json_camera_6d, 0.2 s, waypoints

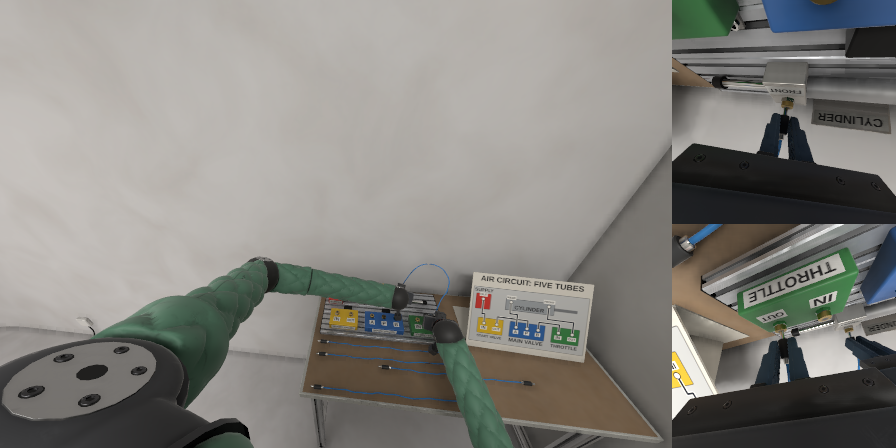R 401 386 917, 22 15 97, -96 -15 24, 12. L 300 313 1033, 34 18 92, -90 -23 38, 12. Base. Camera 907, 0 -85 -53
{"right": {"position": [0.401, 0.386, 0.917], "rotation": [-0.178, 0.978, -0.112, -0.960, -0.148, 0.237], "gripper": 0.012}, "left": {"position": [0.300, 0.313, 1.033], "rotation": [-0.282, 0.956, -0.079, -0.896, -0.233, 0.378], "gripper": 0.012}, "base": [0.000, 0.000, 0.000]}

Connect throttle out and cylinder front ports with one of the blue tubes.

{"right": {"position": [0.401, 0.390, 0.918], "rotation": [-0.179, 0.977, -0.112, -0.960, -0.148, 0.237], "gripper": 0.000}, "left": {"position": [0.299, 0.317, 1.035], "rotation": [-0.282, 0.956, -0.080, -0.896, -0.233, 0.378], "gripper": 0.000}, "base": [0.000, 0.000, 0.000]}
